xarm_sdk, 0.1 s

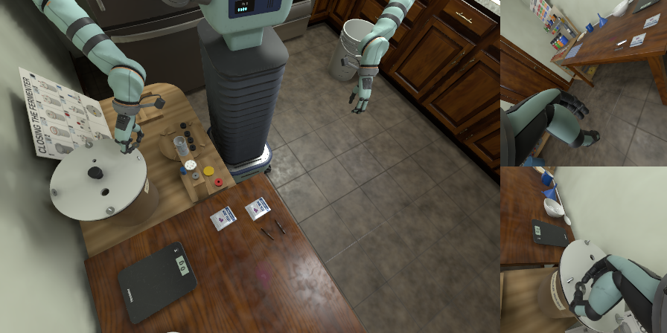R 347 -491 261, -1 1 -100, 70 -72 -1, 9, tips 15 23 91, 15 53 92, 5 37 55. L 412 288 222, 0 0 -100, -97 26 0, 32, tips 13 -17 104, 17 -61 105, 3 -62 105. Base. Camera 788 -346 868, -38 23 -90, 38 92 7
right.set_servo_cartesian([347.1, -491.1, 260.9, -179.2, 0.1, 44.1])
right.set_gripper_position(98)
right.move_thumb(14.8, 23.1, 91.2)
right.move_index(14.7, 52.6, 92.4)
right.move_middle(5.3, 37.4, 55.1)
left.set_servo_cartesian([411.8, 287.8, 222.4, 179.8, -0.1, -105.1])
left.set_gripper_position(342)
left.move_thumb(12.5, -16.7, 104.4)
left.move_index(17.5, -61.4, 105.1)
left.move_middle(3.3, -62.1, 105.4)
base.move(0.0, 0.0, 0.0)

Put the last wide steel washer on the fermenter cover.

right.set_servo_cartesian([368.0, -496.1, 263.2, -179.8, 0.1, 40.4])
right.set_gripper_position(0)
right.move_thumb(14.8, 25.8, 90.0)
right.move_index(15.5, 48.1, 90.4)
right.move_middle(5.3, 37.5, 55.9)
left.set_servo_cartesian([411.5, 287.9, 222.5, 179.8, -0.1, -105.1])
left.set_gripper_position(346)
left.move_thumb(12.5, -16.4, 103.7)
left.move_index(17.4, -61.3, 105.0)
left.move_middle(3.3, -62.3, 105.4)
base.move(-0.1, 0.0, 0.0)
